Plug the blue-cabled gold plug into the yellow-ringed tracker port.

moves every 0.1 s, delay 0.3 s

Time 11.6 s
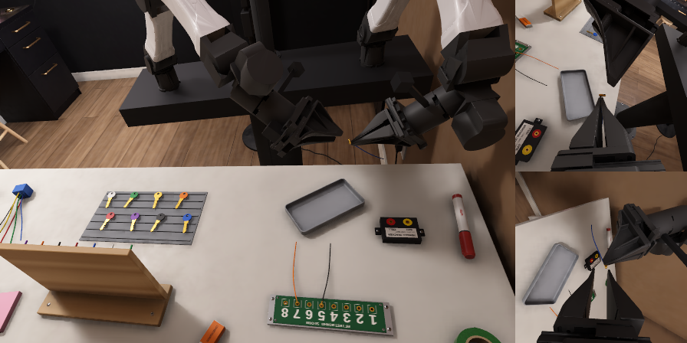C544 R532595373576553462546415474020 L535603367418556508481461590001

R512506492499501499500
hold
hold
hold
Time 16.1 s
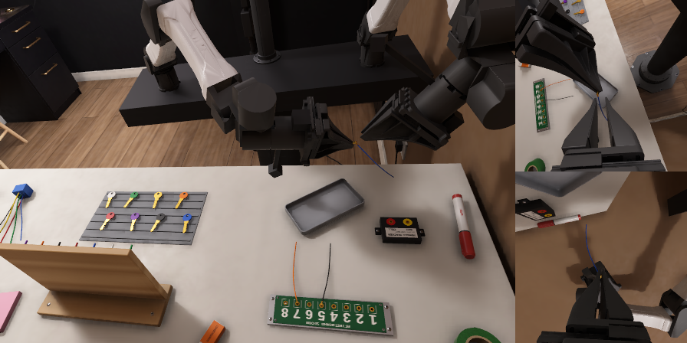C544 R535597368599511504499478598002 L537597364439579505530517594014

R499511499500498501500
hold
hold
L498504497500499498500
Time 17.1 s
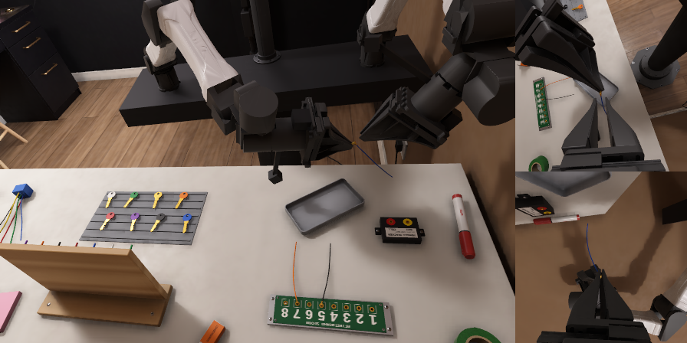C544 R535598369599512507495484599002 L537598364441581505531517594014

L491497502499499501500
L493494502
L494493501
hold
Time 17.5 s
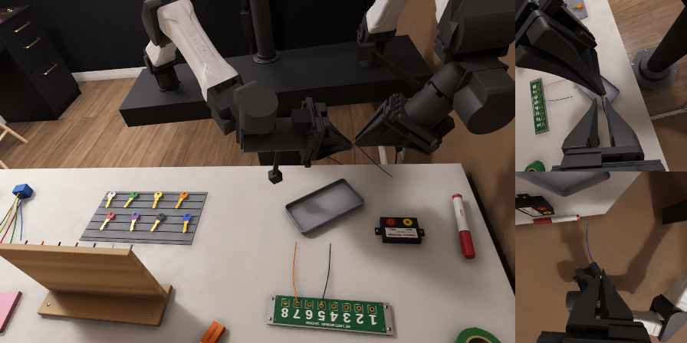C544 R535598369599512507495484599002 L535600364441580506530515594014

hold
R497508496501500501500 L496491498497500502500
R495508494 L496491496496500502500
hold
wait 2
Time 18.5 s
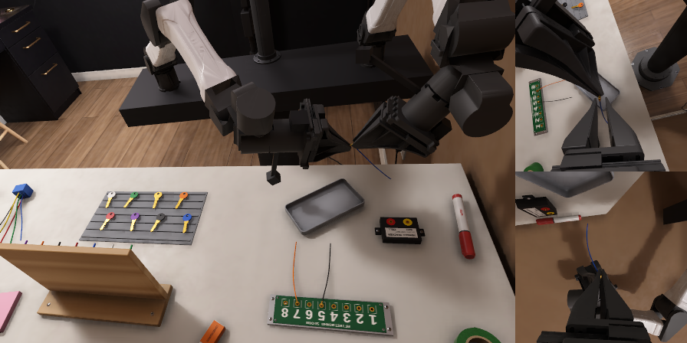C544 R534599368599512506496484599002 L534601363441580506530515594014

hold
hold
L497491499
hold
hold
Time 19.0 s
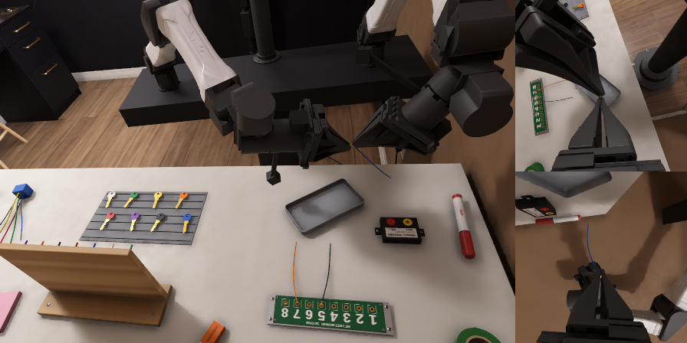C544 R534599368599512507495483598002 L534601363441580505530516594003

R499508497501500501528
hold
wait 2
R498501498499499500500 L502496499498500499500
R497489500496499498500 L512504498500501495500
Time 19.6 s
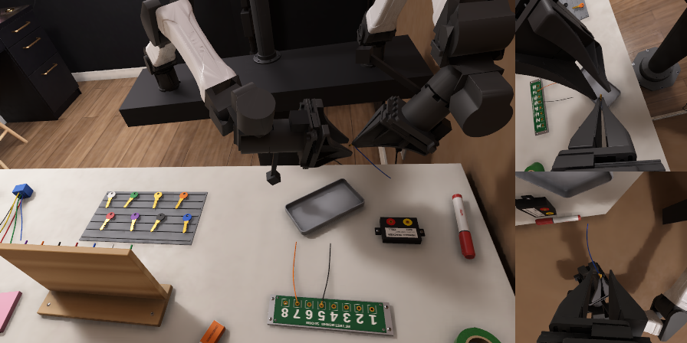C544 R534599368599512507495483598030 L534601363441580505530516594003

R493483501495498497500 L518513495499503490500
R487481502 L521520490497506483500
R480481502495498497500 L525531481493509476500
R474479501 L530545470489511468500
R472477500495499497500 L535554464487512461500
R473479500496499498500 L539558459486512456500
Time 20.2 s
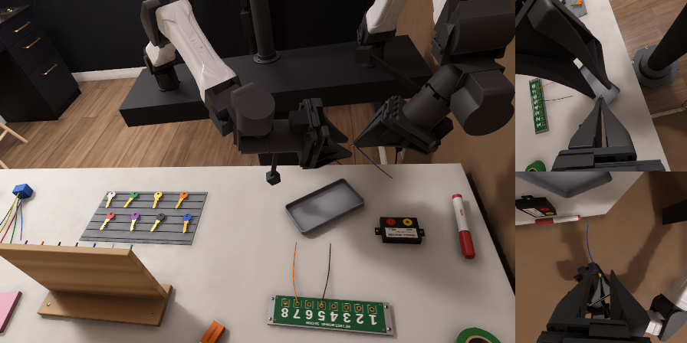C544 R534599368599512507495484599030 L536601363444582505531515594003

R477482502498499499500 L541556455485512454500
L544552451484511452500
R490488504 L544546453485509455500
R494490505 L541540458487507459500
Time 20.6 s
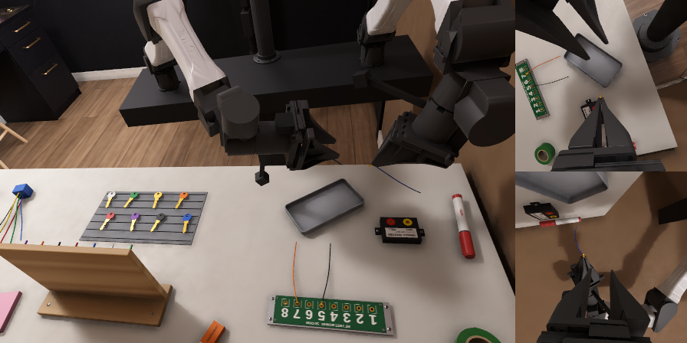C544 R527598368599512507496483598030 L542610355466594501541514590003

L534536470491505468500
L524535485496504478500
L515531496500503486500
L509525501
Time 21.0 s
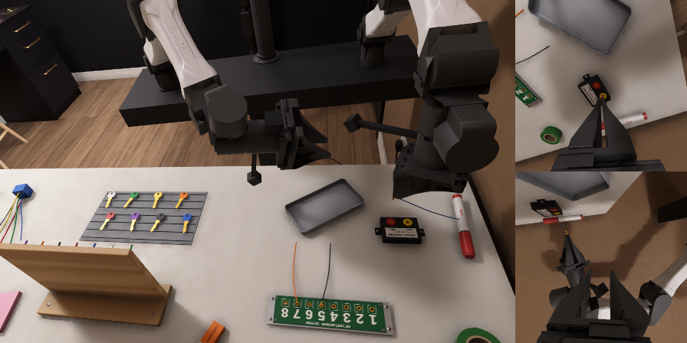C544 R524597367599512506496484599030 L551622345501600491553507585003

L505522505503502495500
hold
hold
hold
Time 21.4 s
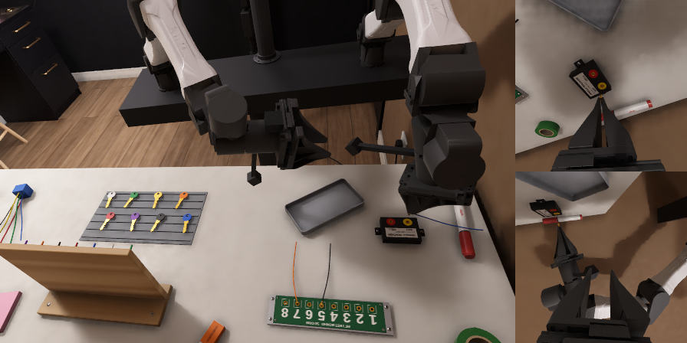C544 R524597367599512507495484599030 L556627341517598487555502584003

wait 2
L499518503502500498500
L499521502
L498525502502499497500
L498528502
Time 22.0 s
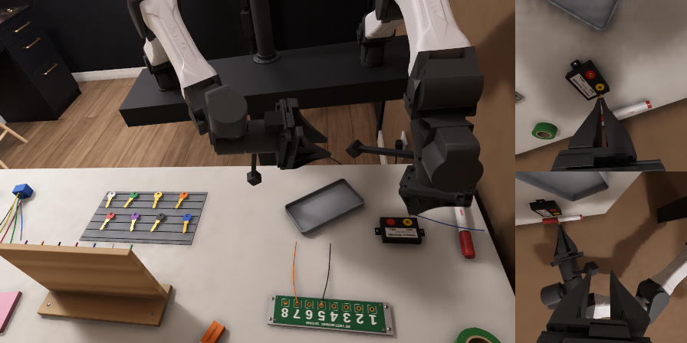C544 R524597367599512507495484599030 L557629341518598487555501584003

L498529504503499497500
L499528505
L499527507504499498500
L500525507504499498500
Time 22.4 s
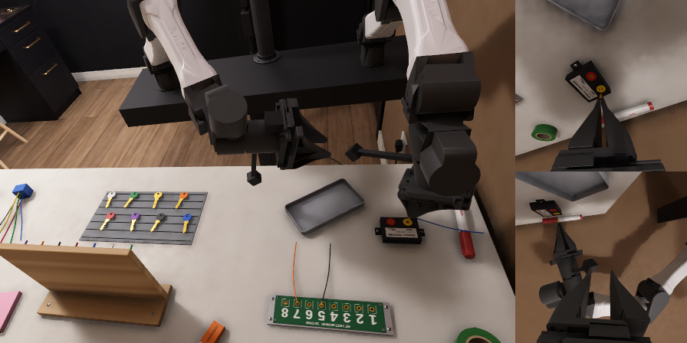C544 R524597367599512507495484599030 L556631341519597487555501584003

hold
hold
hold
hold
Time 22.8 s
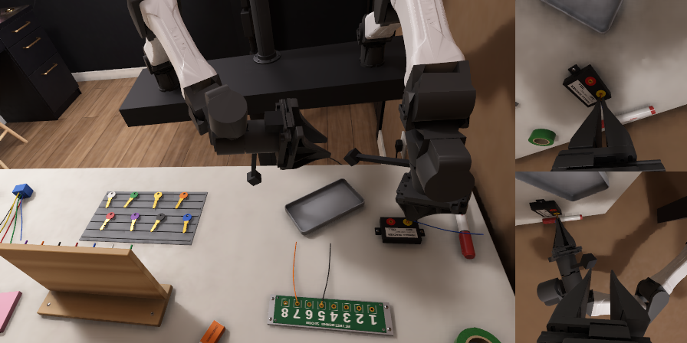C544 R524597367599512507495484599030 L556633341520597488555500584003

L499520506
L499520505503500498500
L500524507
L500530509505500498500
L501535513507500498500
L501540516508500498500
L502542518509500498500
L502544520510500498500
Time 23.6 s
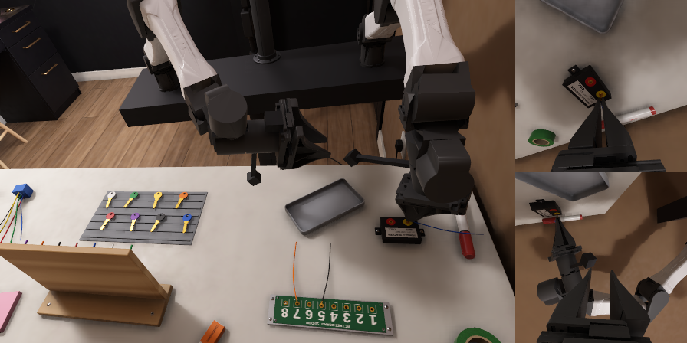C544 R524597367599512507495484599030 L556634341520597488555500584003

hold
L502540519
L501535516508500498500
L500529512506500498500
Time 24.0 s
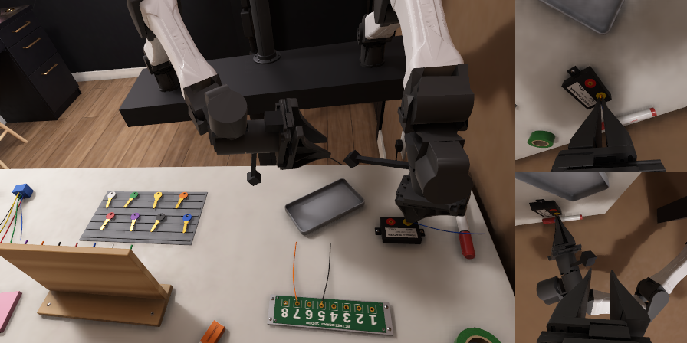C544 R524597367599512507495484599030 L556635341520597488555499584003

L500522508504500498500
L499517505503500499500
L499516505502499499500
hold
hold
L499507501500500499500
L498498497498500499500
L498490494496500500500
L497484491494500500500
L497481490493499500500
L497479489
L497479489
L497479489
hold
hold
L497479489493499500522
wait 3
L498480492494500500500
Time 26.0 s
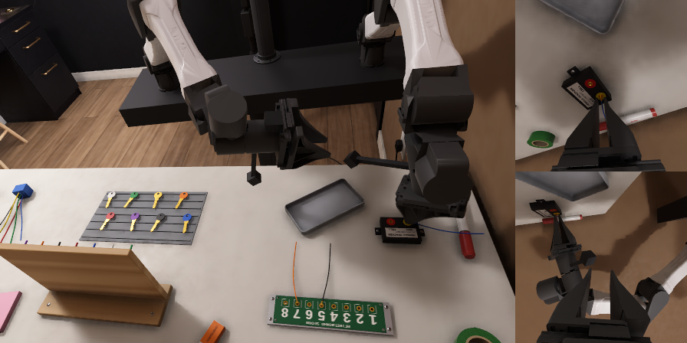C544 R524597367599512507495484599030 L556634341520597487555500584020

L498478496497500499500
L499472499498500499500
L499464503
L500456508499500499500
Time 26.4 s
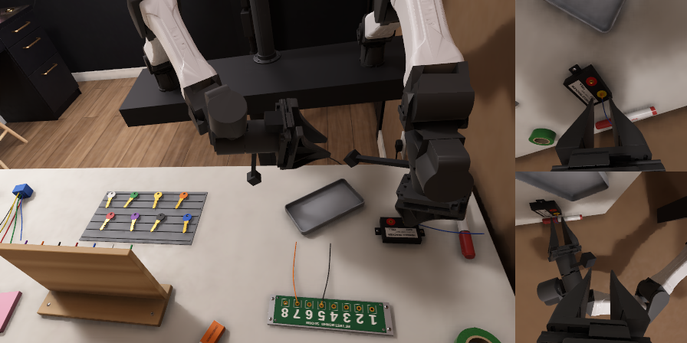C544 R524597367599512507495484599030 L556633340520597486555501584025

L501451516499500499500
L501449520499500499500
L501451522
L502461523
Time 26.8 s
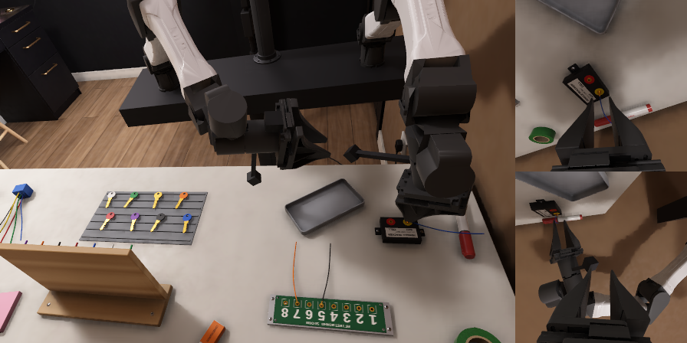C544 R524597367599512507495484599030 L556630342520597488555499584025

L501472521
L501482517501500499500
hold
L500490509
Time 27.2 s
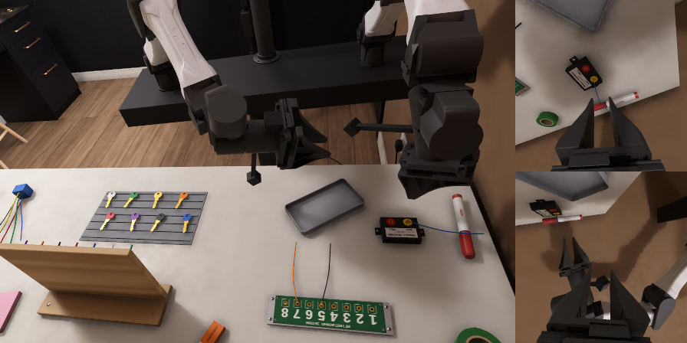C544 R524597367599512507495484599030 L557618346520597486555501584025

hold
hold
hold
hold
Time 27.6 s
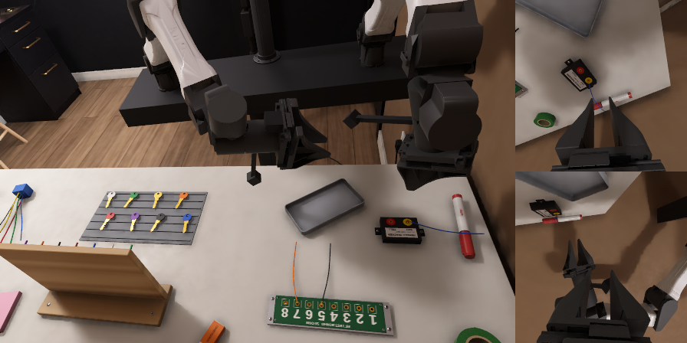C544 R524597368599512507495484599030 L557617349520597488555500584025

hold
hold
hold
hold
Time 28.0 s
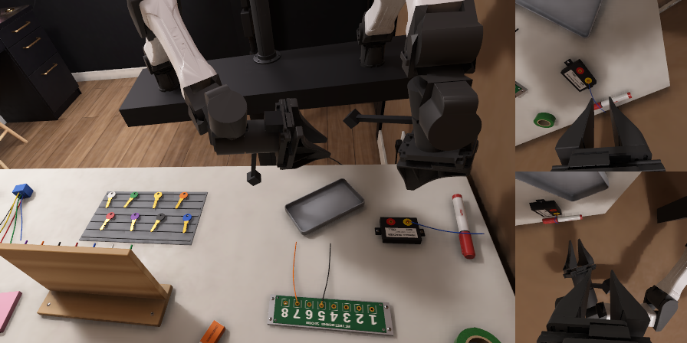C544 R524597368599512507495484599030 L557617349520597488555500584025

hold
hold
hold
hold
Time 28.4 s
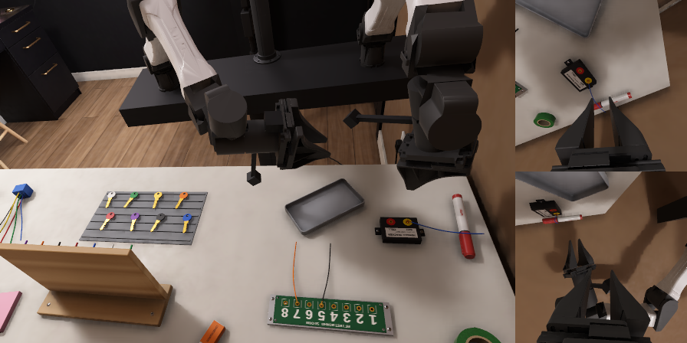C544 R524597368599512507495484599030 L557617349520597488555500584025

done
